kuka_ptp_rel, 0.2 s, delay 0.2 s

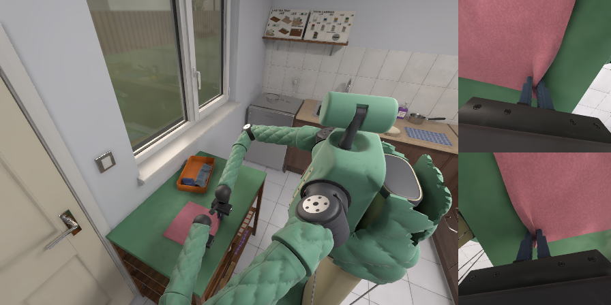R joints 72 25 -105 119 59 -80 9, 528 51 814, 7 0 -100, 100 1 7, 10. L joints 61 62 -94 129 56 -75 -17, 527 260 814, 7 0 -100, -100 -1 -7, 11. Torso joints 753. Base. Camera 178 721 1824, 34 -74 -58, -90 -43 2

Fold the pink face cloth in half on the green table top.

R: PTP_REL {A1 -0.04, A2 0.21, A3 0.23, A4 -0.29, A5 0.35, A6 0.44, A7 -0.54}
R: GRIP(4.4)
L: PTP_REL {A1 0.09, A2 -0.23, A3 0.13, A4 -0.36, A5 0.24, A6 -0.02, A7 -0.17}
L: GRIP(2.3)
